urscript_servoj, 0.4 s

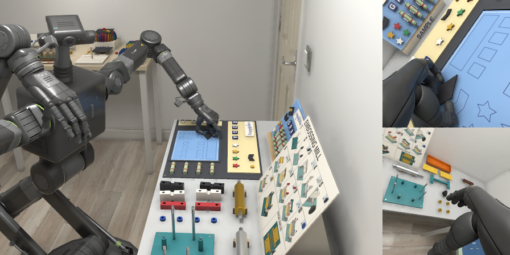R joints 128 63 -59 87 -95 115 -158, 425 -407 398, 0 0 -100, 100 0 0, 96, tips 15 -12 123, 21 106 124, 4 106 125, -13 107 122, -28 104 102. L joints 19 105 -32 126 60 -35 48, 402 401 -5, 0 1 -100, -100 5 0, 24, tips 16 -21 107, 16 -75 108, 6 -44 64, -10 -43 56, -21 -42 51. Torso joints 199. Base. Camera 1080 -1048 818, -42 80 -44, 89 45 -2
servoj([2.2375, 1.0968, -1.0253, 1.5142, -1.6550, 2.0078, -2.7574]) # right
rq_move(0) # right
set_thumb([0.015, -0.012, 0.123]) # right
set_index([0.021, 0.106, 0.124]) # right
set_middle([0.004, 0.106, 0.125]) # right
set_ring([-0.013, 0.107, 0.122]) # right
set_little([-0.028, 0.104, 0.102]) # right
servoj([0.3356, 1.8273, -0.5650, 2.2036, 1.0470, -0.6087, 0.8341]) # left
rq_move(191) # left
set_thumb([0.016, -0.021, 0.107]) # left
set_index([0.016, -0.075, 0.108]) # left
set_middle([0.006, -0.044, 0.064]) # left
set_ring([-0.010, -0.043, 0.056]) # left
set_little([-0.021, -0.042, 0.051]) # left
set_torso([0.199])
set_base([0.000, 0.000, 0.0000])

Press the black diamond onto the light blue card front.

servoj([0.3381, 1.8371, -0.5579, 2.2056, 1.0650, -0.6091, 0.8266]) # left
rq_move(186) # left
set_thumb([0.017, -0.019, 0.107]) # left
set_middle([0.006, -0.044, 0.074]) # left
set_ring([-0.010, -0.039, 0.064]) # left
set_little([-0.021, -0.040, 0.056]) # left
set_base([0.000, 0.000, -0.0001])
